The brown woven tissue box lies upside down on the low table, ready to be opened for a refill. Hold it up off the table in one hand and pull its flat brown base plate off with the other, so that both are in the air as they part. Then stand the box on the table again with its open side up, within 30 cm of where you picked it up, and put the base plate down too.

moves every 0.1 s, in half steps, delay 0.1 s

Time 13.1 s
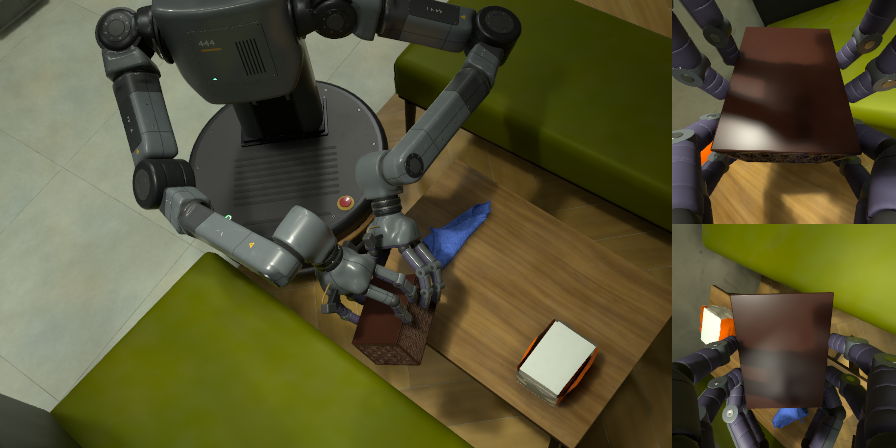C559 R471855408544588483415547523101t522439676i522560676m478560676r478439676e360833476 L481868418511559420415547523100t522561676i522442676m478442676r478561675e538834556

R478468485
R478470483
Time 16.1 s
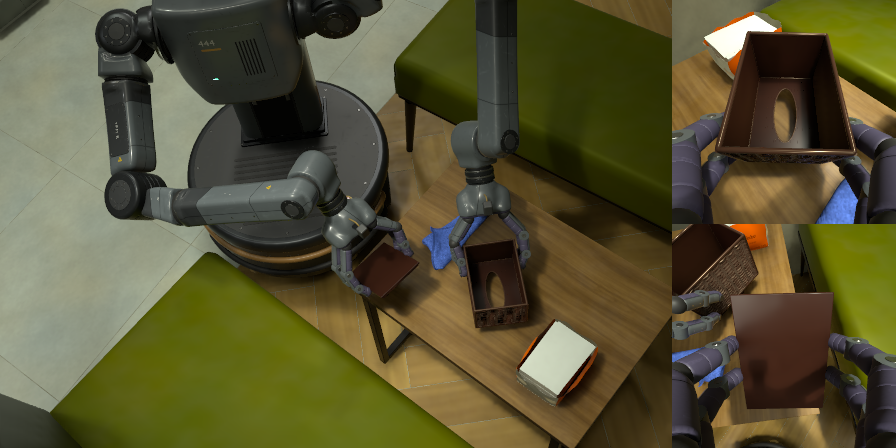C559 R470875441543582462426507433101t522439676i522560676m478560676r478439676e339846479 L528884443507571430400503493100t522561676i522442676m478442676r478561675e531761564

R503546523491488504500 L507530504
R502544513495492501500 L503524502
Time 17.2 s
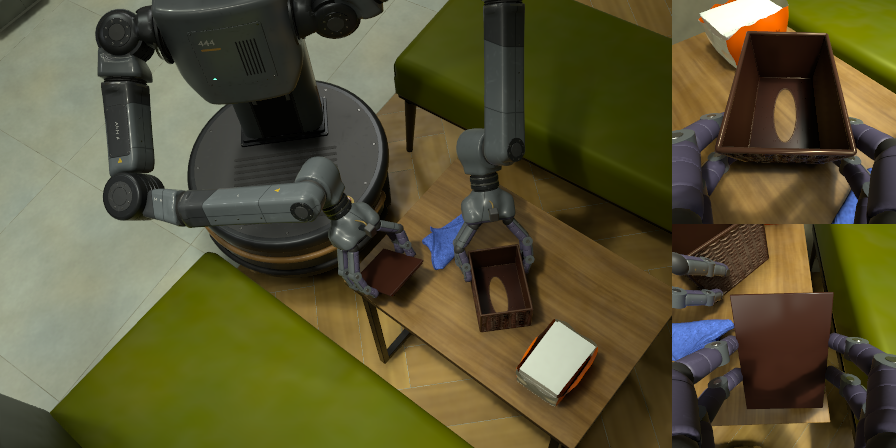C559 R471887445544581460432501426104t522438676i522560676m478560676r478439676e337849481 L530891444506571430400500492100t522561676i522441676m478442676r478561675e535769565

Rt500488498
Rt500496501i500503501
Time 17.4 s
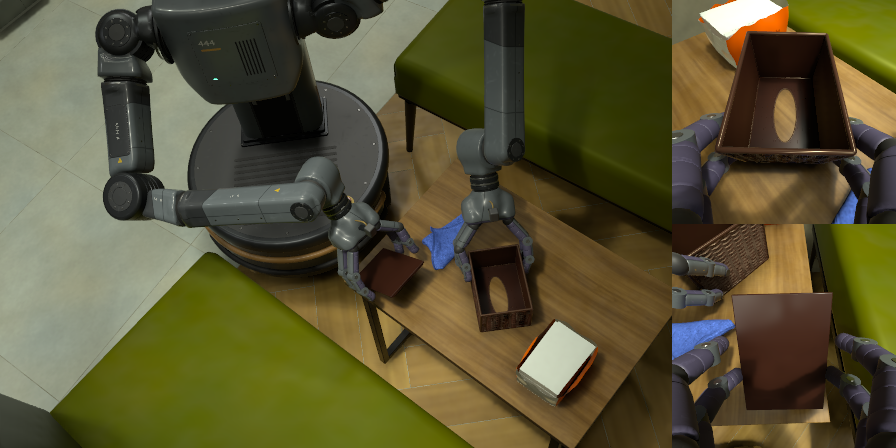C559 R471887445544581460432501427131t522423674i522573675m478560676r478439676e337849481 L530891444506571430400500492100t522561676i522441676m478442676r478561675e535769565

Rt500502503i500498502m500481500r500520500
hold
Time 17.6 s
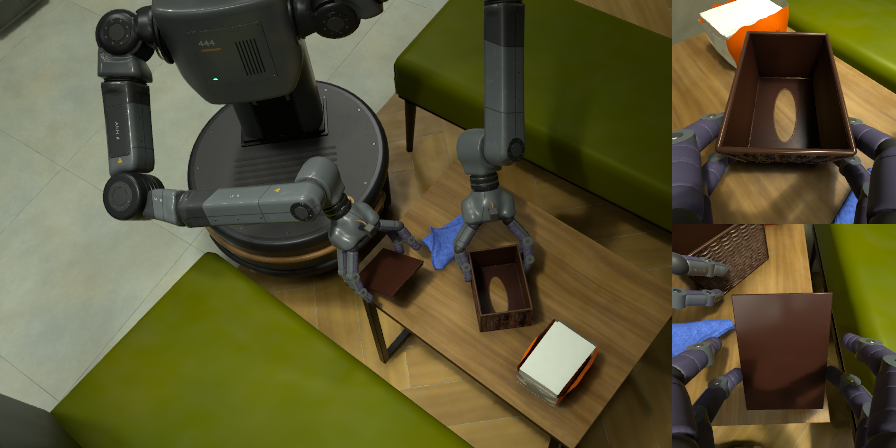C559 R471887445544581460432501426140t522418674i522577675m478560676r478439676e337849481 L530891444506571430400500492100t522561676i522441676m478442676r478561675e535769565

hold
hold
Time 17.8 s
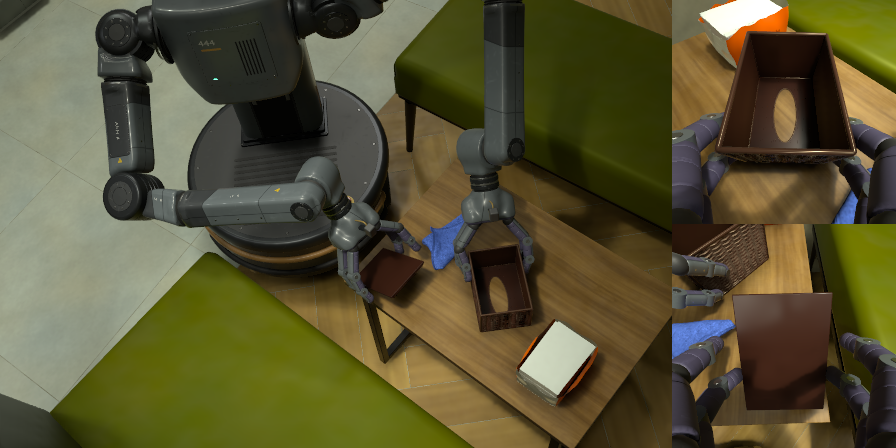C559 R471887445544581460432501426136t522420676i522575676m478560676r478439676e337849481 L530891444506571430400500492100t522561676i522441676m478441676r478561675e535769565

hold
R502508497 Lt500479500i500534497m500534497r500464497
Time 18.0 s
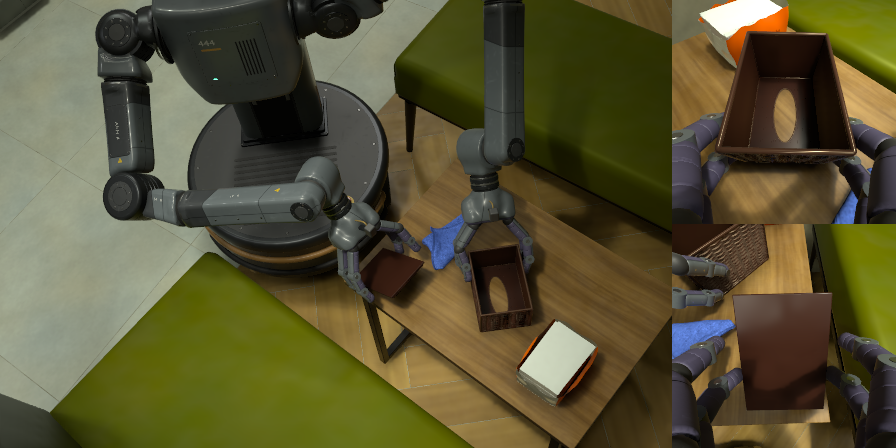C559 R471887445544581460432501426134t522420676i522574677m478561676r478439676e337849481 L530891444506571430400500492100t522561676i522441676m478441676r478561675e535769565

R506518494 L501504503t500499500i500500501m500500501r500500501
R507522495 Lt500501500i500499500m500499500r500501500
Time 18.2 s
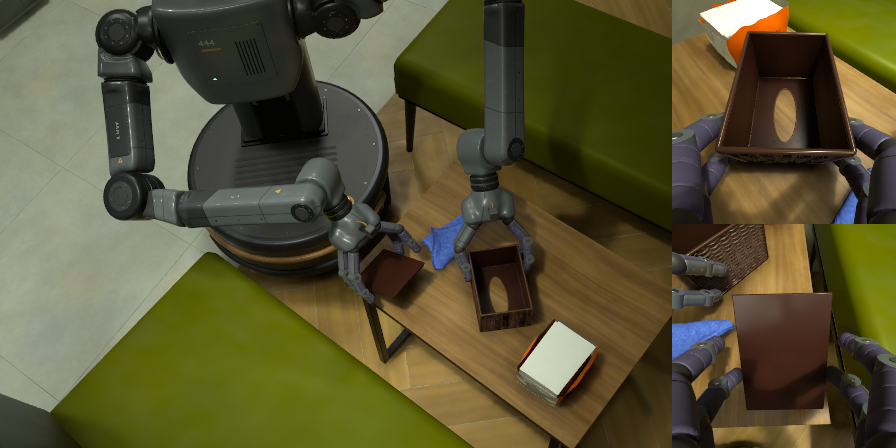C559 R471889445544581460432501427134t522420676i522574677m478561676r478439676e337849481 L530891444506571430400500492101t522562676i522441676m478441676r478562675e535769565

R505522496 Lt500503500i500498500m500498500r500502500
R502522497 Lt500503500i500498500m500498500r500503500
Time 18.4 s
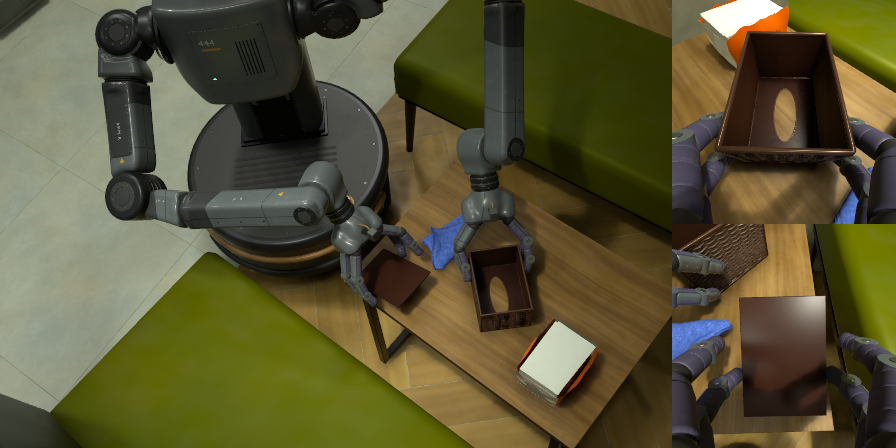C559 R472891444544581460432501426134t522420676i522574677m478561676r478439676e338850481 L530891444506571430400501492105t522563676i522439676m478439676r478564676e535769565

R502518497 L498500503t500507500i500493500m500493500r500507500
R501510498 L497486510t500513500i500485500m500484500r500515500
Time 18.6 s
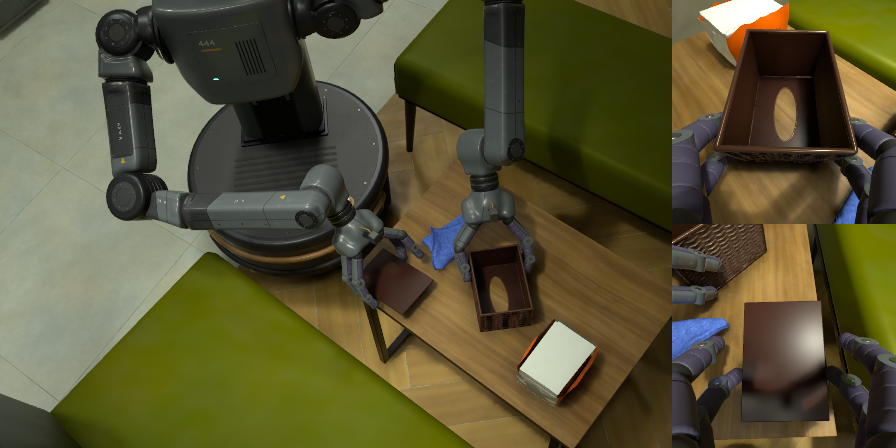C559 R472893444544581460432501426134t522420676i522574677m478561676r478439676e338851482 L530892444507571430400501492108t522565676i522438676m478438676r478565676e535769565

L498472515t500519500i500478500m500478500r500521500
L499456522i500481499m500481499r500517500
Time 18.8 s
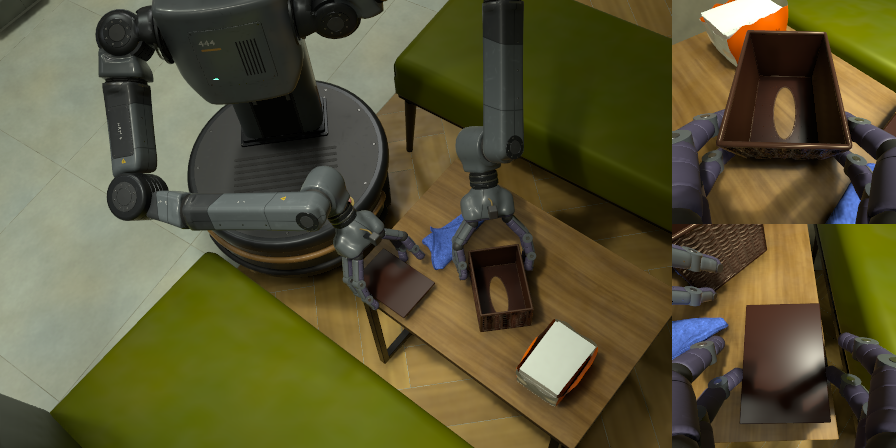C559 R472894444544581460432501426134t522420676i522574677m478561676r478439676e338851482 L530890446507571430400501492127t522574676i522428677m478428676r478575676e534768565

L496446530t500508500
L497438533t500504500m500496500r500502500
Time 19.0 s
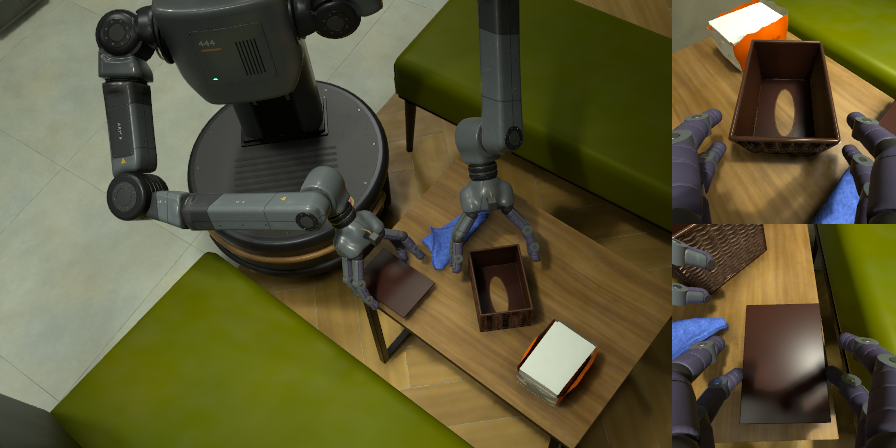C559 R472894444544581461432501426134t522420676i522574677m478561676r478439676e338851482 L530885449507571430400501491151t522585676i522415676m478415676r478587676e531762566

L496436535
L495442532i500499500
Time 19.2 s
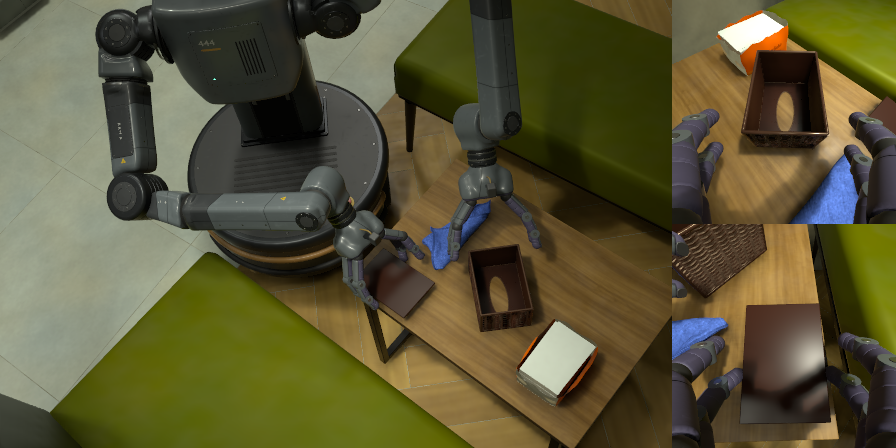C559 R472894444544581461432501426134t522420676i522574677m478561676r478439676e338851482 L529878452507571430400501491151t522587676i522413676m478412675r478588676e525752567

L496450528e422424483
L498464520e444452493
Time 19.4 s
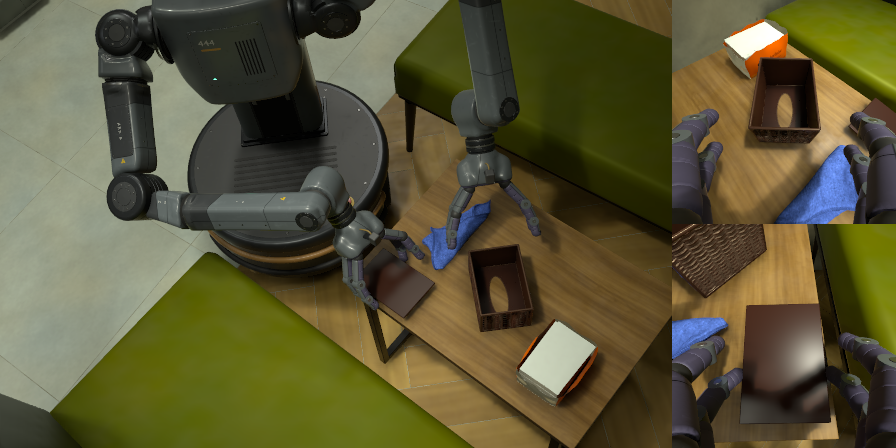C559 R472894444544581461432501427134t522420676i522574677m478561676r478439676e338851482 L529873455507571430400501491151t522588676i522413676m478412676r478588676e516742566

L499476513e467474504
L498482511e485488519
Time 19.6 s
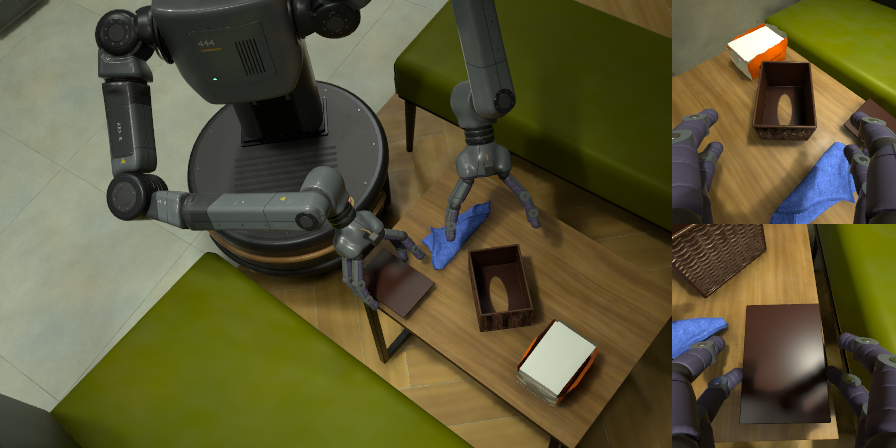C559 R472894444544581461432501427134t522420676i522574677m478561676r478439676e338851482 L529868458507571430400501491151t522588676i522412676m478412676r478588676e509736565

L499486506e494496522
L500490500e497500512
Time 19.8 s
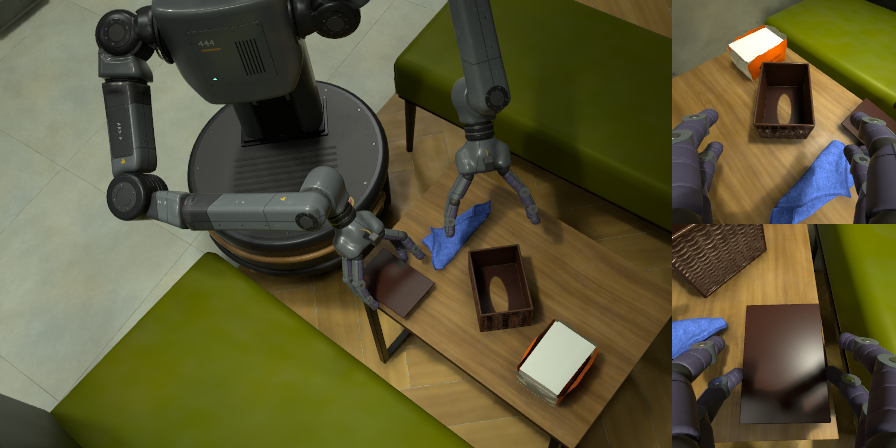C559 R472894444544581461432501427134t522420676i522574677m478561676r478439676e338851482 L529866459506571430400501492151t522588676i522412676m478412676r478588676e507735567

hold
hold
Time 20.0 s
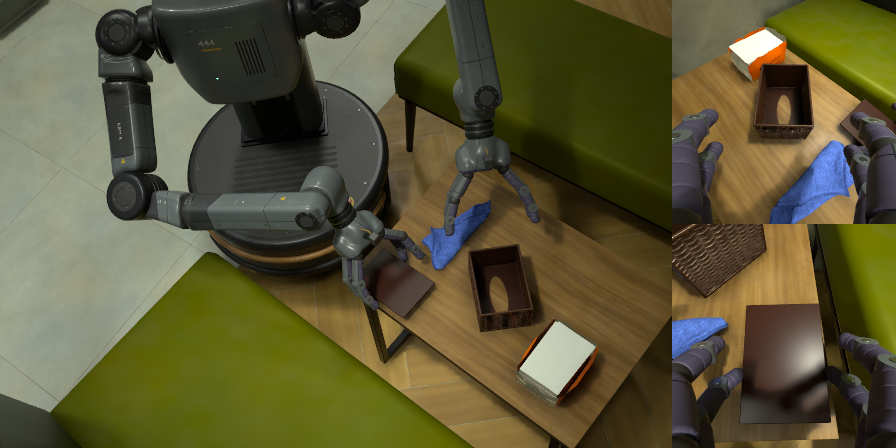C559 R472894444544581461432501427134t522420676i522574677m478561676r478439676e338851482 L528865459506571430400501492151t522588676i522412676m478412676r478588676e507735569

hold
Rt500502500m500490501r500510501
R499502502t500501500m500500501r500500501
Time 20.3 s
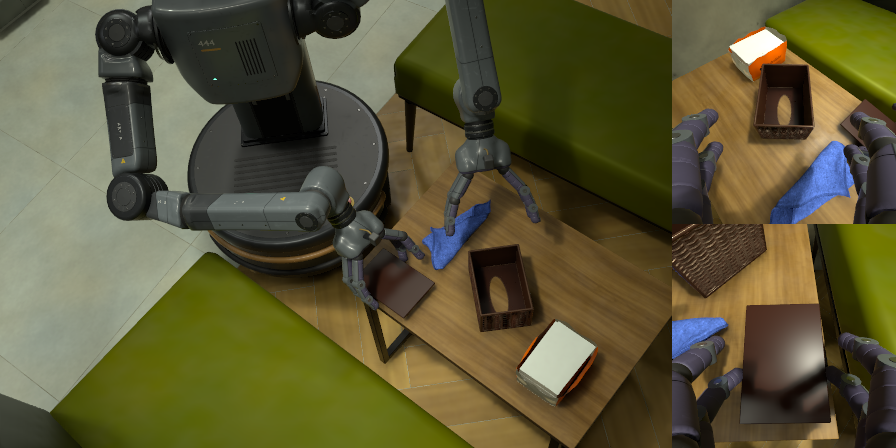C559 R472894444544581461432501427134t522420676i522574677m478561676r478439676e338851482 L529865459507571430400501492151t522588676i522412676m478412676r478588676e507735569

Rt500498500i500502500m500501500r500498500
R499502502t500495500i500503500m500502500r500497500
